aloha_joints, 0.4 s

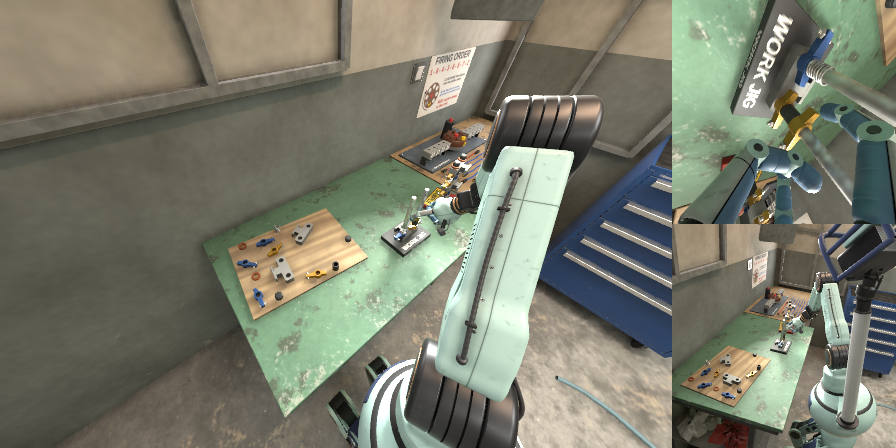R joints 67 35 104 67 42 -119, 306 -466 106, 55 -2 -84, 84 -1 55, 73, tips 0 26 98, 47 26 147, -47 26 147. Torso joints 241. Base. Head -37 47. Camera 39 161 709, 55 -42 -73, -61 -80 0
[1.167, 0.618, 1.817, 1.167, 0.733, -2.069, 0.51, 0.000, 0.026, 0.098, 0.047, 0.026, 0.147, -0.047, 0.026, 0.147, 0.241, 0.000, 0.000, 0.000, -0.652, 0.815]

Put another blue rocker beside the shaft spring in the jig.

[1.194, 0.369, 1.973, 1.041, 0.779, -1.930, 0.52, 0.000, 0.028, 0.100, 0.047, 0.026, 0.147, -0.047, 0.027, 0.147, 0.241, 0.000, 0.000, 0.000, -0.651, 0.815]
